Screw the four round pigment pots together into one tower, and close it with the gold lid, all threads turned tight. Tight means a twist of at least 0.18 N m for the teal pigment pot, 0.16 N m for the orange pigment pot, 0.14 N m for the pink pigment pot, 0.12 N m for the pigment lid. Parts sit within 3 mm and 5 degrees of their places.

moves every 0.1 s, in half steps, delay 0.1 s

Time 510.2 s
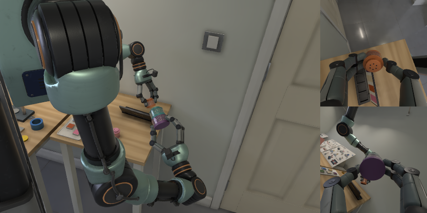C536 R510640421460457581577436505047t500464645i512528646m488528646e479616343 L499665489534583456448478418035t500526645i512475646m488474646e411609475

R498498498523524452500 L509420404425432535500
R497498497522526454500 L501418408423440543500
R497498497525526452500 L495412409420444550500
R497498497525524452500 L488410414423452555500
R498498498523524452500 L482410414424458559500
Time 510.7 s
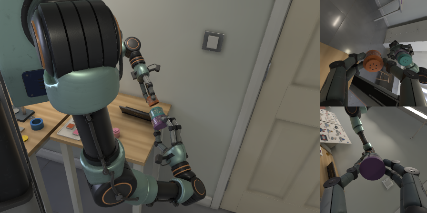C536 R510640421460457581540412474047t500464645i512528646m488528646e479616343 L501643463541557429514419443034t500526645i512475646m488474646e405610471

R498498498523526452500 L485426419430468559500
R498498498522524454500 L491450427441476555500
R498498498519520461500 L503478439457480548500
R498498498514514472500 L512502455475486538500
R498498500507508485500 L510510472486490526500
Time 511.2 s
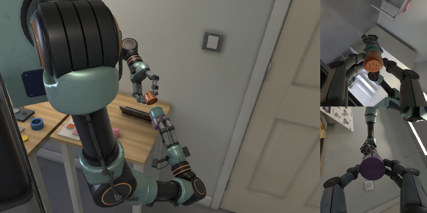C536 R510640421460458581497412453047t500464645i512528646m488528646e479616343 L499629444540536415563423497034t500526645i512475646m488474646e403612462

L506506483493494515500
R498498500
hold
L498498500500500500500
hold
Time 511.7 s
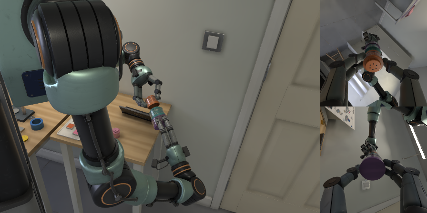C536 R510640421460458581492413451047t500464645i512528646m488528646e478616343 L500631441539536415571429503034t500526645i512475646m488474646e405614457

hold
L502502490
L504504482
L504504482
L503504486
L502504490
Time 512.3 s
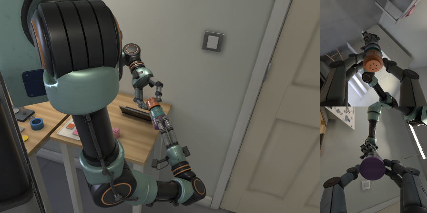C536 R510640421460458581492413451047t500464645i512528646m488528646e479616343 L501632439539535415571429503034t500526645i512475646m488474646e407615454

R498498500500498502500 L502502492502502498500
R498498500495492515500 L501500494507508485500
R498496500485484532500 L501500494515516467500
R498496502471470557500 L501498494527528440500
R498496502462458580500 L501498494538540418500
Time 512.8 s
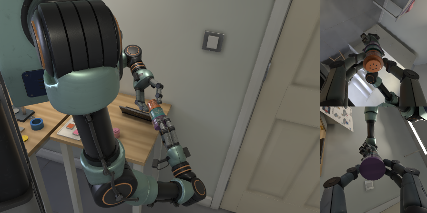C536 R510641420460458581505410456047t500464645i512528646m488528646e479616343 L502632437538536415562422495034t500526645i512475646m488474646e408615453

R499496504457452593500 L501498496545548407500
R499496504455452595500 L501496496545548405500
R499496504455452593500 L501496494545548407500
R500498502455452595500 L499496494545548403500
R499498504455452593500 L499498494545548405500
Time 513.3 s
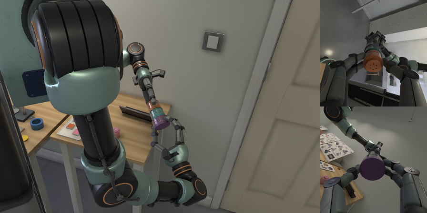C536 R510641421460458581578438506047t500464645i512528646m488528646e479616343 L502632437533541415480415451034t500526645i512475646m488474646e411615452

R497498503455452593500 L497498493545548405500
R497498503455452595500 L497498493545550405500
R497500503455452593500 L497498493545548407500
R497500503455452593500 L497498493545548407500
R495498503455452593500 L495498493545548405500
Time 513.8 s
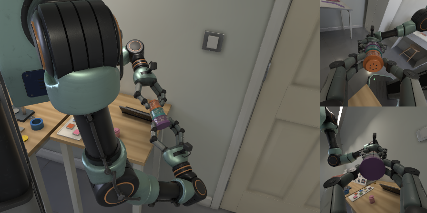C536 R511641421460458581581525553047t500464645i512528646m488528646e480615343 L502632437535547419412487455034t500526645i512475646m488474646e411616450

R495498503455452595500 L495500495545550405500
R495500503456452591500 L495500495545550407500t500470487m500526490
R495500503453452592500 L497502495545550407500
R495498503453452592500 L497502495545548407500
R496498501453452592500 L497500495545548407500
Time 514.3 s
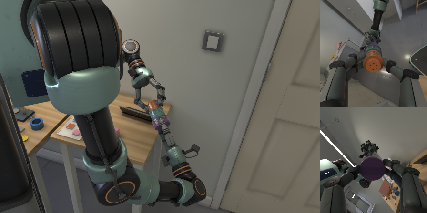C536 R510641421460457581504588548047t500464645i512528646m488528646e480615344 L502632436541548422429571506034t500526645i512475646m488475646e407615448

R496498501453452592500 L497500495545548405500
R496498501453452594500 L497502495547550404500
R494498501456454591500 L499502496544548409500
R496498501460458579500 L499500496538542420500
R498496502468466565500 L499500496530534435500
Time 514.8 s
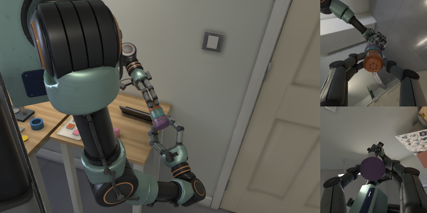C536 R510642421460458581423564496047t500464645i512528646m488528646e479616343 L502633436546543422515582555034t500526645i512475646m488475646e403615448

R498496502475474550500 L499500496523526450500
R496496501481480539500 L499500496519520461500
R497496503488486526500 L499498496512514472500
R497496503492492519500 L499498496509510479500
L499500496504506489500
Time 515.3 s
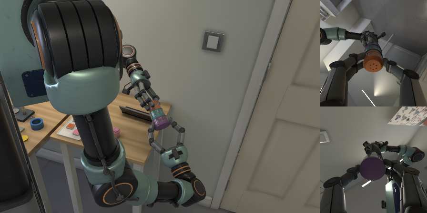C536 R510641420459458581409524467047t500465645i512528646m488528646e479616343 L502633436546540421557555561034t500526645i512475646m488475646e403615449

R498498502497498505500 L497500495
hold
hold
L498498498t500477492i500519494m500520494
R497496503 Lt500492498i500507498m500507498
L496498499t500501500i500499500m500499500
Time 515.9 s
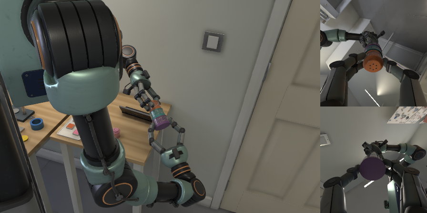C536 R510641420460458581408522466047t500464645i512528646m488528646e479616343 L502633436547539421560552561035t500526645i512475646m488475646e403615449

L493496503500502498500t500502500i500498500m500498500
L484488519494496511500t500502500i500497500m500497500
R498498500500500500500 L470482543488486528500t500503500i500496500m500496500
R498500500507508485500 L457500568487470552500t500512500i500487500m500488500
R498500500518518465500 L450528581486454573500t500519500i500481500m500482500
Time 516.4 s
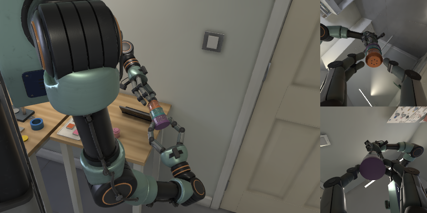C536 R510641421460458581408522466047t500464645i512528646m488528646e479616343 L498631443546542422546564562043t500531645i512471646m488470647e399613456

R498498500526530444500 L461568567490442584500t500515500
R500498500536540428500 L471604549497432591500
R502500498540544419500 L472618535501424590500
R503498497540544419500 L465616531504420585500
R501498496540544419500 L455604529508414577500
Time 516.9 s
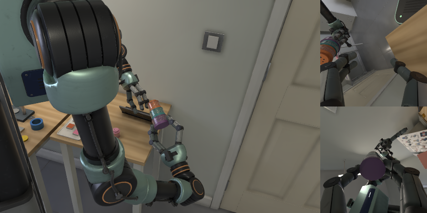C536 R510642421461458582434575507047t500464645i512528646m488528646e479616343 L488655459541574446452568556077t500548645i512454646m488454647e390609462

R500498500540544419500 L445594527511410574500
R500498500540546419500 L438578521516406567500
R500498500540546419500 L435564517519404562500
R500496498540544419500 L438544513522410550500
R500496498541544417500 L445532511522420540500
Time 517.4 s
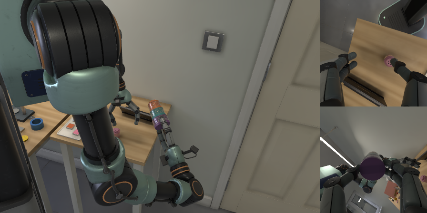C536 R510641421463456582512585551047t500464645i512528646m488528646e479616344 L472678466517597482402516492078t500548645i512453646m488453647e391612445

R500496498540546419500 L458518507519440527500
R498496500539544423500 L468510505515458517500
R498496500530534435500 L479504504510472512500
R498496500523524452500 L485502501507484508500
R498498498514514474500 L494500499503492503500
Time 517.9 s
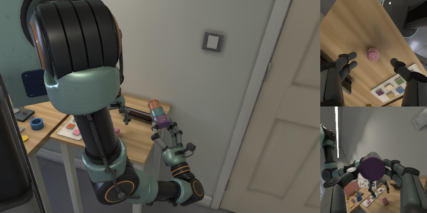C536 R511641421462455581575536555047t500464645i512528646m488528646e480615344 L463682469501600499413500451078t500548645i512453646m488453647e392612434

R498498498506506491500
L498498500
R498498500
hold
hold
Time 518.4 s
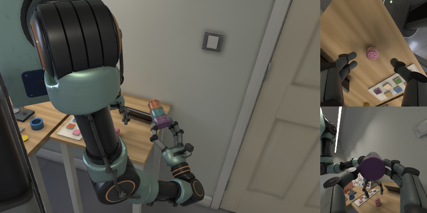C536 R511641421463454581580528553047t500464645i512528646m488528646e480615345 L462682469500600500414500449077t500548645i512453646m488453647e392612433

L498498498
hold
L498508500t500491500i500509500m500509500
L500524500t500487500i500512500m500512500
L502538502t500488500i500512500m500512500
L500548502500500500500t500488500i500512500m500512500
L498544500t500489500i500512500m500512500
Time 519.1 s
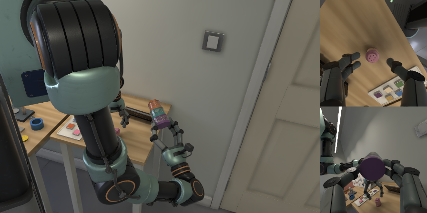C536 R511641421463454581580528553047t500464645i512528646m488528646e480615345 L463687469500600500414500449057t500537645i512463646m488463647e393612434

L498528498t500488500i500512500m500512500
L500514498t500488500i500512500m500512500
L500504500t500497500i500501500m500501500
L498502500t500491497i500506498m500506498
Lt500479491i500514494m500515494
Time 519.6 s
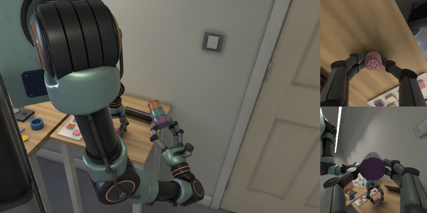C536 R511641421463454581580528553047t500464645i512528646m488528646e480615345 L463694469500600500414500449032t500525646i512476647m488476647e395613434

Lt500470485i500524491m500524491
hold
Lt500471486i500524491m500524491
hold
hold
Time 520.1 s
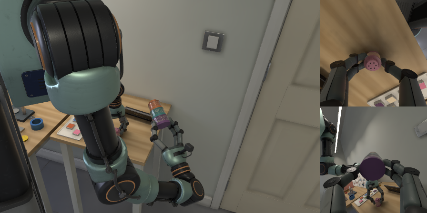C536 R511641421463454581580528553047t500464645i512528646m488528646e481615345 L463695469500600500414500449028t500522644i512477646m488477646e395613434

R498498500507508485500 L498470500500482500500
R498498498515516470500 L505442497496460499500
R498496498522524454500 L529424490483436492500
R498496498527532440500 L553420483468420485500
R498496500531536433500 L571422476453414482500
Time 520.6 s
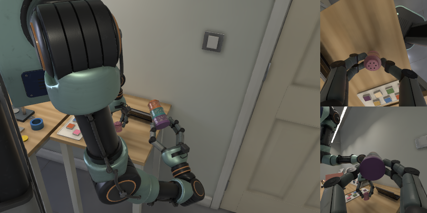C536 R511641421462454580590500543047t500464645i512528646m488528646e481615345 L467683468505600493437498423028t500522644i512477646m488477646e394612436

R496498499533536433500 L575426473444416486500
R496496499535536434500 L571418472436420494500
R497496497533536433500 L567408474430424501500
R497496495533538431500 L559396474427430509500
R497498495533536433500 L546388475425438516500
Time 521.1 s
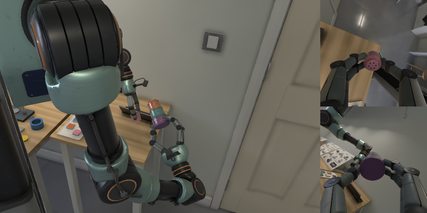C536 R510640421460454580579438504047t500464645i512528646m488528646e481615345 L486661460530584455502452412028t500522644i512477646m488477646e395612453

R497498497533536431500 L538376477421444526500
R496498499533536433500 L529376482421452532500
R496498499533536433500 L520390482429464536500
R497498497532536435500 L515408479439472534500
R498498498526530446500 L515446470456478531500
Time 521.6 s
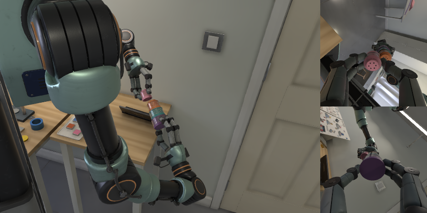C536 R510640421459455579523411461047t500464645i512528646m488528646e481615345 L495630454539552424550419470028t500522644i512477646m488477646e398609470

R499498496519522461500 L514486462474484527500
R499498496511510480500 L511504468486490519500
L507504479494494511500
R498498500 L502502490497496503500
R498498502500500500500
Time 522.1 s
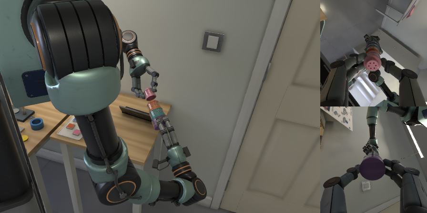C536 R510641420459456579496414450047t500464645i512528646m488528646e481615344 L498626447539545419566426491028t500522644i512477646m488477646e402611466

L498500498500500500500
L498498498
hold
hold
L497500495
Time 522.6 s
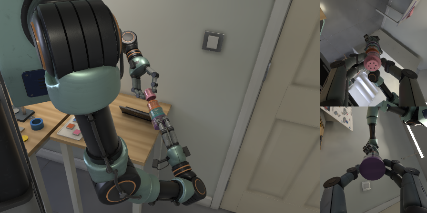C536 R510641421459456580496414450047t500464645i512528646m488528646e481615344 L498626447539544419567426491028t500522644i512477646m488477646e402611465

L493500492
L496502491
L500504490
L503504488
L503504488
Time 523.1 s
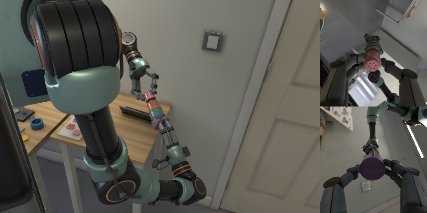C536 R510641421459456580496414450047t500464645i512528646m488528646e481615344 L498627445539544419566426491028t500522644i512477646m488477646e402612463

R498498498 L503504488
R498498498500500502500 L502502490500500498500
R498496498493492515500 L502500492507508485500
R498496500485482532500 L499498494517518469500
R498496500471468557500 L499498496529532443500
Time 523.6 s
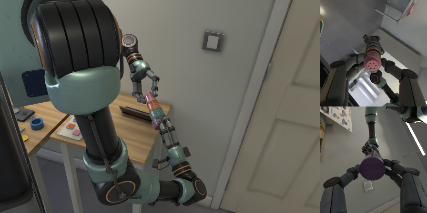C536 R510640420459456580504412453047t500464645i512528646m488528646e481615344 L499628443539545419561422486028t500522644i512477646m488477646e403613460

R500496502460456579500 L499498496540542421500
R500498502456452589500 L499500496544548409500
R500498502456452591500 L497500495546550410500
R500496502456450591500 L497498495547550408500
R500496502455450593500 L497498495547550408500
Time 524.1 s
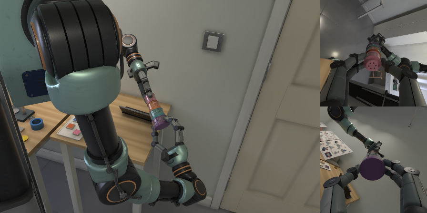C536 R510641421459455580575434501047t500464645i512528646m488528646e481615344 L498628443540546421483419445028t500522644i512477646m488477646e403613459

R500498502456450591500 L497500495546550410500
R500500502456450591500 L497500495546550410500
R499498504456450591500 L497500495545550407500
R499498504454452590500 L497502497544550409500
R498500502454452590500 L497502497546550410500
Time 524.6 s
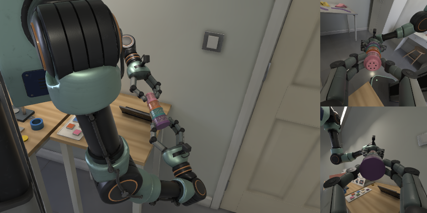C536 R511641421460455580583519552047t500464645i512528646m488528646e482615345 L498628442542545421414491449028t500522644i512477646m488477646e401613459

R498500502454452590500 L497502495546550410500
R498500502454450590500t500532490i500473491 L497502495546552410500
R498500502454452590500 L498502498546550410500
R498500502454452590500 L500500498546550410500
R496500501454452590500 L499500496546552410500
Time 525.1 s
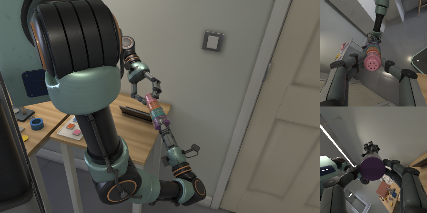C536 R510641421460456580510585551047t500464645i512528646m488528646e481615345 L498629443543543421431573503028t500522644i512477646m488477646e400613459

R496498501454450590500 L501500496546552410500
R496498499454450590500 L500500498546550410500
R496498499454450590500 L500500498546550410500
R496498499454452590500 L501500496546550410500
R496496499461460577500 L501498496539542423500t500472487m500525490
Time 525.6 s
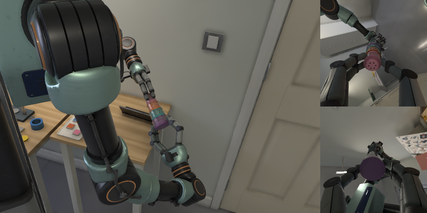C536 R510642421459457580427568500047t500464645i512528646m488528646e481615344 L498630443541543419517583553028t500522644i512477646m488477646e401613459

R498496500468466563500 L501498496532536435500
R498496502475472548500 L500498498525528450500
R498496502482480537500 L500498498518520465500
R498496502488488526500 L499498496512514474500
R498498500492492517500 L499498496508510481500
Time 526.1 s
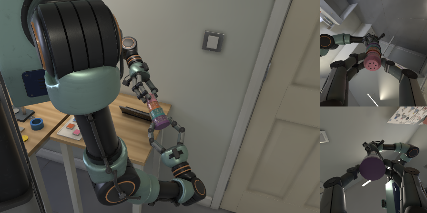C536 R510641421459457580409523465047t500464645i512528646m488528646e480615344 L499630443540543419565549558028t500522644i512477646m488477646e403613459

R498498500496496509500 L499498496504506491500
hold
hold
hold
L497498497t500485495i500513496m500513496
L496498499t500499500i500501500m500501500
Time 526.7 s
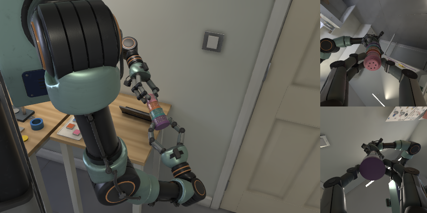C536 R510641421459457580409518463047t500464645i512528646m488528646e480615344 L499629443540542419569545557028t500522644i512477646m488477646e403613459

Lt500501500i500499500m500499500
L495496503500500500500t500502500i500498500m500497500
L486488519496496509500t500502500i500496500m500495500
R498498500500502500500 L476482544491488521500t500507500i500492500m500491500
R498498500504506491500 L465492574488476538500t500518500i500484500m500484500
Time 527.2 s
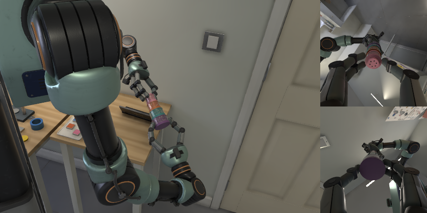C536 R510641421459457580409517463047t500464645i512528646m488528646e480615344 L497628446540543419565549558036t500527645i512473646m488474646e401612462

R498498500511512478500 L459510594486464554500t500519500i500485500m500484500
R498498500520520463500 L464544592490454563500t500512500i500489500
R498498500524526454500 L471574580493448568500m500494500
R500498498525528450500 L470584571494446566500
R501500496527528449500 L466586570494444564500
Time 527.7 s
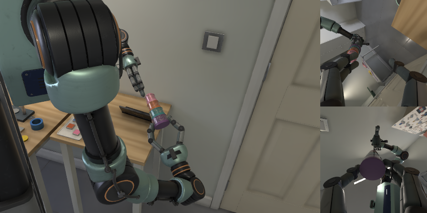C536 R509641421460457581414547482047t500464645i512528646m488528646e480615344 L488639469543558430506575566070t500545645i512457646m488457646e390601481

R500500498527528449500 L458584573497442563500i500499500
R500498500527530449500 L451580575497438561500
R500496500527530449500 L447574576500438557500
R498498498528528447500 L440572577500436555500
R500498498526528448500 L437564574501436551500
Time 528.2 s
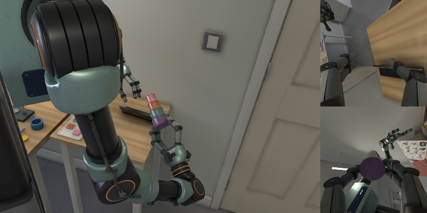C536 R510641421460456581446582518047t500464645i512528646m488528646e481615344 L476661490537578451434560545071t500545645i512456646m488456646e385597484

R500498498525528450500 L433558573504436548500
R500498498527528449500 L428554577505436544500
R500498498528530447500 L423550580507434542500
R500496498527530449500 L420544577510432541500
R498496498527528451500 L420538575510434537500
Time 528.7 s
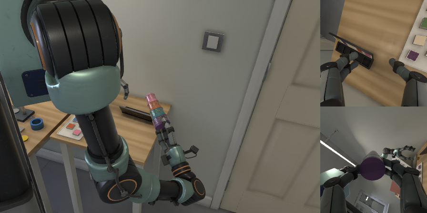C536 R510642422461456580497588547047t500464645i512528646m488528646e481615345 L457677512524593472403523495071t500545645i512456646m488456646e382592488

R500496498527528449500 L416532576513434534500
R500496498526528448500 L414526576516434530500
R501498496526528448500 L420518567517442526500
R499498496527530449500 L430512557514450521500
R501496496527528449500 L448506542511462515500
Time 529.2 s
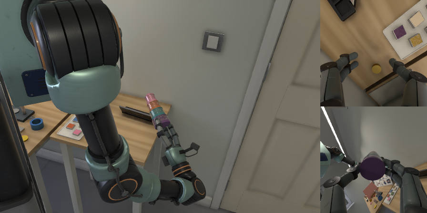C536 R511641422460455580549563560047t500464645i512528646m488528646e482615345 L435685532507600493418501442071t500545645i512456646m488456646e379587491

R498496498525526452500 L463502529510474510500
R500496498521524460500 L476500517507484508500
R498498498517516471500 L486498507505490503500
R499498496510508484500 L493498503
hold
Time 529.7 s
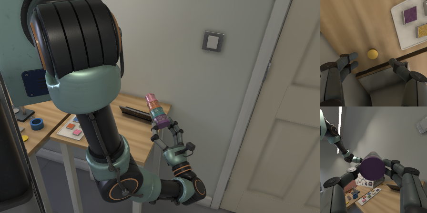C536 R511641422460454579578529556047t500464645i512528646m488528646e482615345 L427686538500600500431500428071t500545645i512456646m488456646e378586492

hold
hold
L501512496t500491500i500509500m500509500
L501526496t500488500i500512500m500512500
L498538498t500488500i500512500m500512500
L500542500500500500500t500488500i500512500m500512500
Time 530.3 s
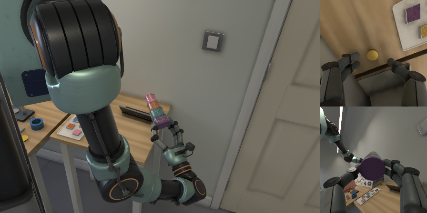C536 R511641421460455579578528556047t500464645i512528646m488528646e482615345 L427689538500600500431500428058t500538645i512463646m488463646e379588490

L500532498t500488500i500512500m500512500
L501518496t500488500i500512500m500512500
L498506498t500488500i500512500m500512500
Lt500497499i500502499m500502499
L497502497t500486495i500510497m500509497
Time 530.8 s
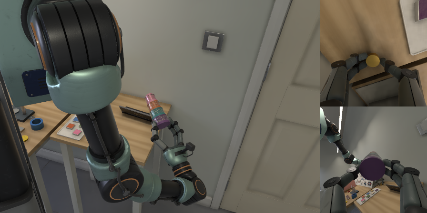C536 R511641421460454579578528556047t500464645i512528646m488528646e482615345 L427697539500600500431500428026t500522646i512479647m488479647e385594488

Lt500476488i500519492m500518492
Lt500471485i500523491m500523491
Lt500473486i500523491
Lt500472486i500524491m500524491
hold
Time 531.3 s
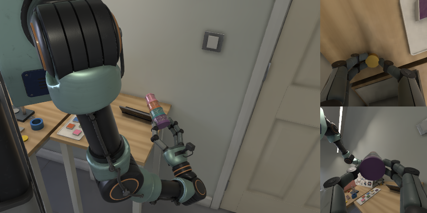C536 R511641421460454579578528556047t500464645i512528646m488528646e482615345 L427697539500600500431500428022t500519644i512480646m488480646e385594487

R498496500502502498500 L498496498
R498496500506506491500 L498474502500494500500
R498498498510510482500 L502448500500488500500
R499498496515516470500 L524434476493478494500
R499496496519520461500 L553436446484466488500
R499496496521522460500 L575450428476454487500
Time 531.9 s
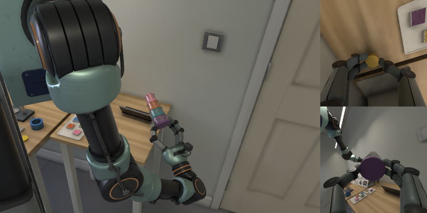C536 R511641422460454579585514551047t500464645i512528646m488528646e482615345 L429688537502600498438500422022t500519644i512480646m488480646e379588491

R501498496523524458500 L587462421470446485500
R501498496523524460500 L589466421468444487500
R498496498521524458500 L587462421466444488500
R497496497521524458500 L583456418463448492500
R497498497521524458500 L582450415460450495500
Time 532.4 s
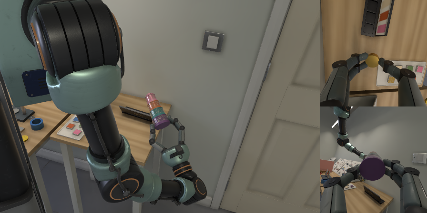C536 R511640421459454579591471530047t500464645i512528646m488528646e482615345 L452677517519596478479482404021t500519644i512480646m488480646e380588490

R497498495521522460500 L575444418460452497500
R499498496521522458500 L573440420459456499500
R499496496524524456500 L569434419454458502500
R498496498523524458500 L564430420454462506500
R498498498521522460500 L558424420453466508500
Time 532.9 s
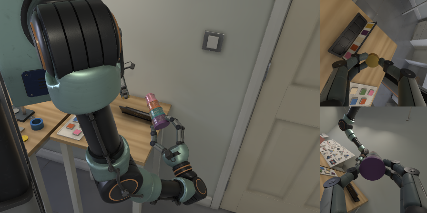C536 R510640421458455579575434502047t500464645i512528646m488528646e482615345 L473662495535583456519447417021t500519644i512480646m488480646e383593487

R497498497521522460500 L552420419453468510500
R497498497521524458500 L546414420452472512500
R497498497521524458500 L540412421452476514500
R498498498521524458500 L533408421451480518500
R498498498523524458500 L529406422453484518500
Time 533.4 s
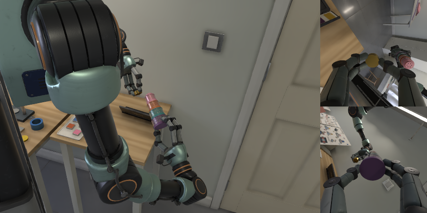C536 R510640421458455579543413474047t500464645i512528646m488528646e481615345 L486641474542563435545423455022t500519644i512480646m488480646e387598484

R498498498523522458500 L522422427459490518500
R498498498521522460500 L517444432466492517500t500473487i500524490m500524490
R498498498517520467500 L517470442476492517500
R497498495511514476500 L516496456487494514500
R497498497507506487500 L511506470492496509500
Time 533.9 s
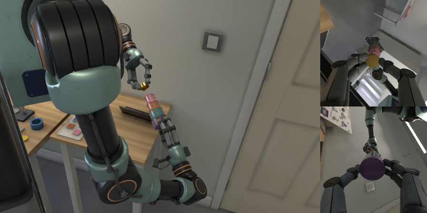C536 R510641421458456579503412452047t500464645i512528646m488528646e481615344 L493623455541545421562422488022t500519644i512480646m488480646e393604477

R498498498 L506506481497496505500
L502502492499498504500
hold
hold
L498498498
